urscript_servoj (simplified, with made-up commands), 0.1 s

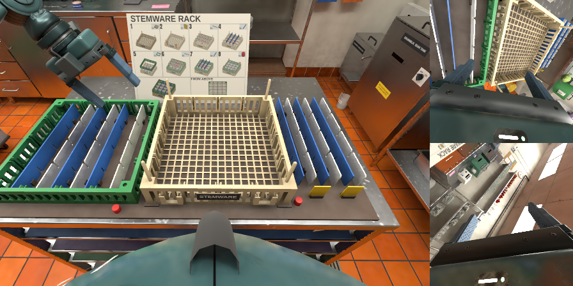R joints 147 52 -124 108 41 -3 -66, 537 -110 559, 72 70 6, -62 60 49, 110. L joints 106 51 -106 82 128 -74 24, 525 230 219, 0 -50 -86, 0 -86 50, 110. Torso joints 468. Base. Head 0 48. Camera 108 0 504, 67 0 -74, 0 -100 0
right: servoj([2.5618, 0.9008, -2.1715, 1.8833, 0.7071, -0.0482, -1.1598])
right: rq_move(0)
left: servoj([1.8503, 0.8988, -1.8512, 1.4228, 2.2266, -1.3001, 0.4195])
left: rq_move(0)
set_torso([0.468])
set_base([0.000, 0.000, 0.0000])
set_head([-0.0010, 0.8387])

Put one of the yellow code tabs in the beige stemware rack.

right: servoj([2.5550, 0.9845, -2.1800, 1.9479, 0.9796, -0.3370, -1.0797])
set_head([0.0001, 0.8375])
